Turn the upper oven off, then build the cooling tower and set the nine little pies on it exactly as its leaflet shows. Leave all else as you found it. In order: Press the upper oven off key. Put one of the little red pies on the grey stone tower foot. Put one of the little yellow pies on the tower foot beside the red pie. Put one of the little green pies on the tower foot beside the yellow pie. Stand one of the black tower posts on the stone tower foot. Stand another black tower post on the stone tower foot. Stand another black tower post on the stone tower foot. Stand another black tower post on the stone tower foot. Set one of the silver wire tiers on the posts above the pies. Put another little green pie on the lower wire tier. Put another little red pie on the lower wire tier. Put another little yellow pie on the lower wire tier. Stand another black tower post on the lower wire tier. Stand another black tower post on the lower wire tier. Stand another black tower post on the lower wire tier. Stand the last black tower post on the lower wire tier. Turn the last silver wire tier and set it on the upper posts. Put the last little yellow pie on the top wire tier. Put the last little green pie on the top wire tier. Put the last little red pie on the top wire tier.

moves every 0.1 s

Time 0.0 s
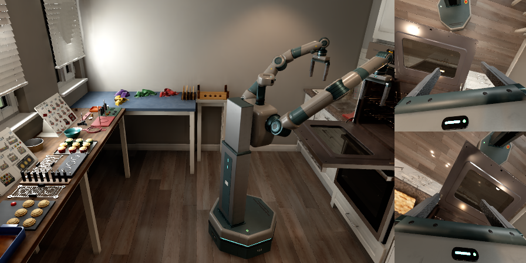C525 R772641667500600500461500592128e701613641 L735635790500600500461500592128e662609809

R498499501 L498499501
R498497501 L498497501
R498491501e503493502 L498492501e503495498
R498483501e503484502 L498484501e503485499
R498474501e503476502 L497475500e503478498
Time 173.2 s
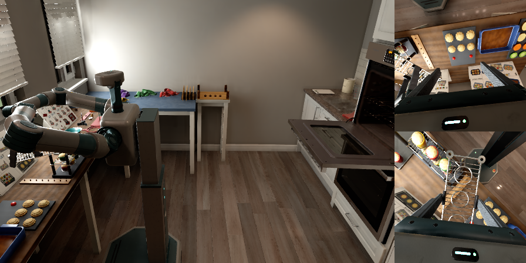C525 R267702618520597515560500420110e283639688 L286679551467594500501501400127e349610477

R516482550501476499500e511479539
R516488552501476500500e513480541
R516492553501476500500e515482542
R517496553500477500500e515488544
R517499552500477499500e514498545
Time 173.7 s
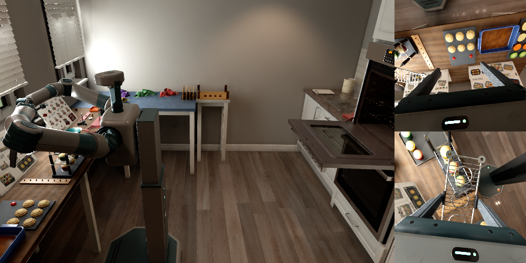C525 R273698639514597521583500445110e288630706 L286679551467594500501501400127e349610477

R517502552500477499500e514504545
R516505552500476499500e515507545
R516508551500476500500
R516510550500477500500
R515513548501478500500
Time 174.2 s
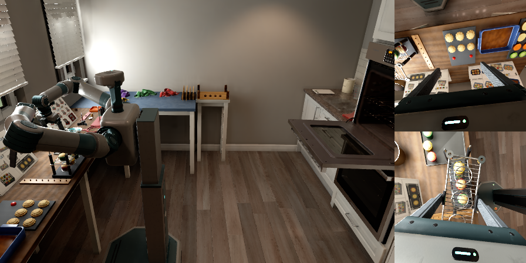C525 R279700660506597524597500476110e295632726 L286678551467594500501501400127e349610477

R514515544501479500500
R511515534501483500500
R508513523500487500500
R505508513
hold
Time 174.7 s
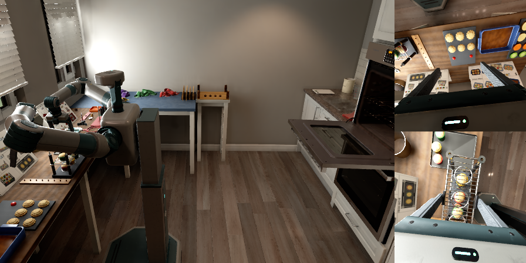C525 R282706673500597525600500499110e301638739 L286678551467594500501501400127e349610477

hold
hold
hold
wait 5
R501500500500499500500
R502502500
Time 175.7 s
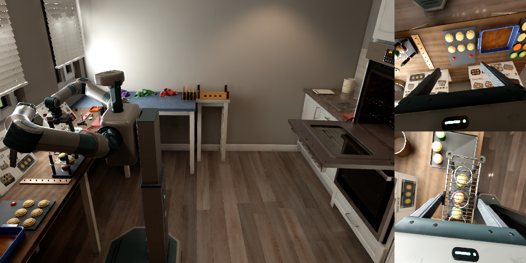C525 R283707674500597525600500500110e301638740 L286678551467594500501500400127e349610477

R502503500
R502504500
R502504499
R502504499
R501504500
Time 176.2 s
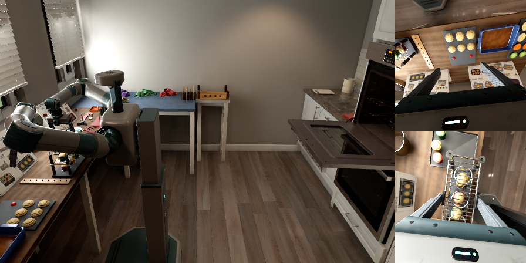C525 R283709673500597525600500501110e300639739 L286678551467594500501500400127e349610477

R501505500
R501506500
R502506500
R501506501
R501506501
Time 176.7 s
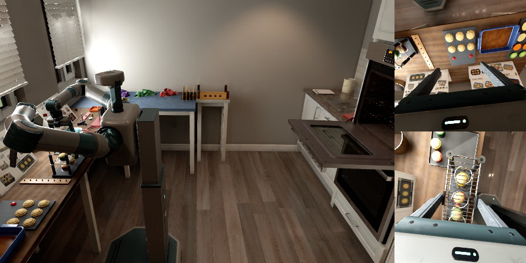C525 R283712673500597525600500501110e300641739 L286678551467594500501500400127e349610477

R501506501
R501506501
R501506500
R502506500
R502506500
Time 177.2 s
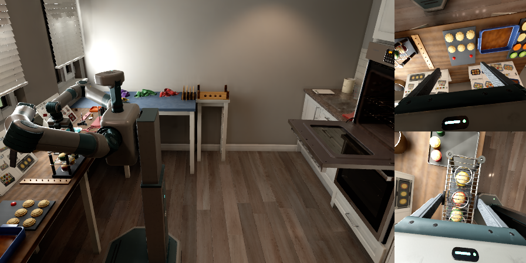C525 R283715673500597525600500501110e299643740 L286678551467594500501501400127e349610477

R501506500
R501506501
R501506501
hold
hold
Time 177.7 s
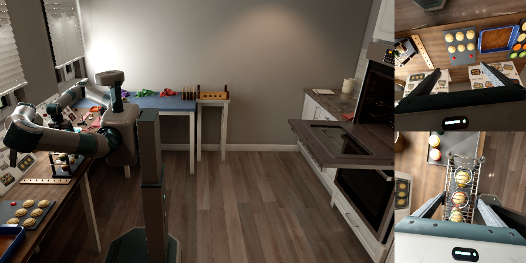C525 R283717674500597526600500500110e299645739 L286678551467594500501501400127e349610477

hold
R501500500500500500512
hold
hold
R501491501
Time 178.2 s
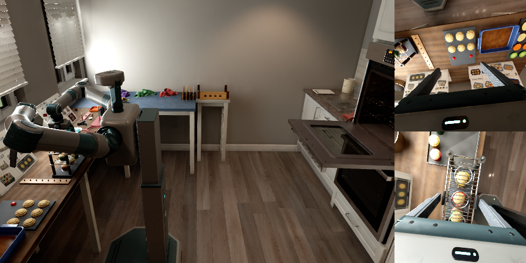C525 R283718673500597526600500500122e299645739 L286678551467594500501501400127e349610477

R500482502499500500500
R496474509
R491472517498500500500
R482476531497500500500
R474482543496500500500
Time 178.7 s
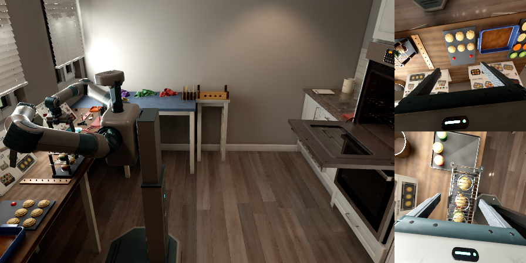C525 R279708680500597523600500501122e303641744 L286678551467594500501501400127e349610477

R469490553495500500500
R467498557495500501460e530511535
R466505558495500501460e528513531
R466510557496500501460e525514527
R466515556496500501476e521515522
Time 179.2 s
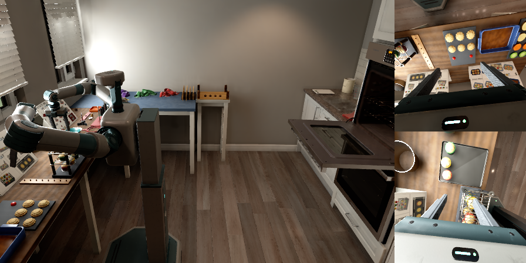C525 R264709702501599515600499501069e315646758 L286678551467594500501501400127e349611477

R466519556496500501500
R467524554496500501500
R468529553496500501500
R470534550495500501500
R471539547495500501500
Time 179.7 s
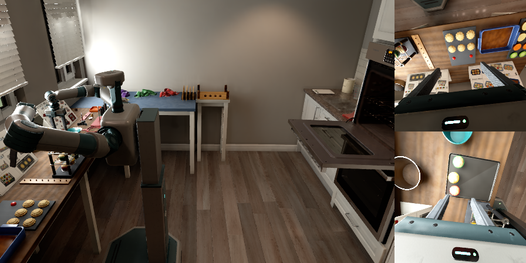C525 R250720724501600508600499501068e321653765 L286678551467594500501500400127e349610477

R474545542496500501500
R477550537496500502500
R482554529496500502500e497522499
R486555522496500502500
R491549513497500501500
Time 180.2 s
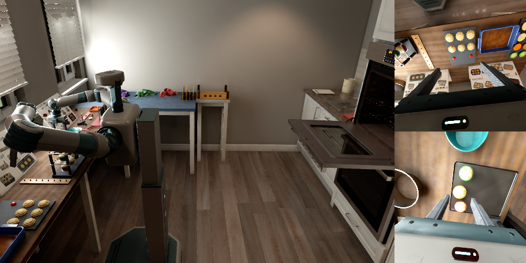C525 R242741738501600502600499500068e321663766 L286678551467594500501500400127e349610477

R496539506498500501500
R498524501
hold
hold
hold
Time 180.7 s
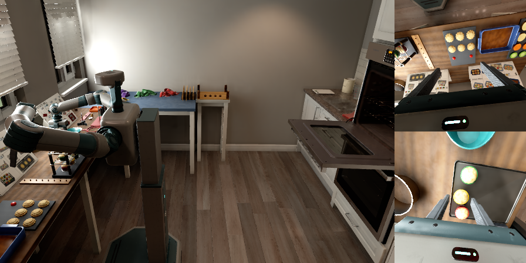C525 R241750739500600500600500501068e321667765 L286678551467594500501500400127e349610477

hold
hold
hold
R501499498
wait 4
R503510499
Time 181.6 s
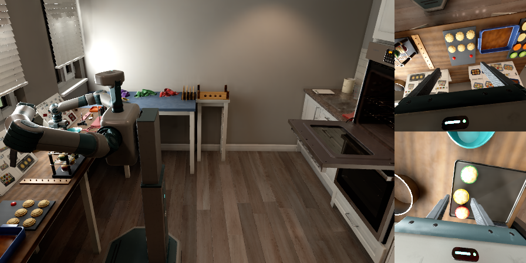C525 R241750738500600500600500501068e321667765 L286678551467594500501500400127e349610477

R504521499499501500500
R504529499
R503528499
R502520500
hold
